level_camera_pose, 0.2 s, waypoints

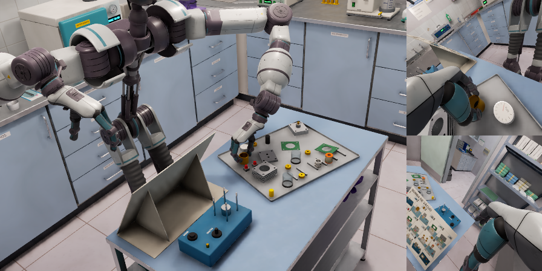R -362 611 1003, 0 100 1, 93 0 -37, 119, tips 21 -14 152, 30 130 154, 6 130 155. L 85 1035 1475, -1 100 0, 84 1 55, 33, tips 22 -30 153, 34 -82 155, 9 -84 154. Base. Camera 1075, -5 53 85, 100 8 0
R409653501500600501593500463119t500500500i500500500m500500500 L521759619499600500584501555033t500500500i500500500m500500500 B500500500

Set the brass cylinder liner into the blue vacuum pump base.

L522752616499600500585501552018t501483496i499509498m500508498
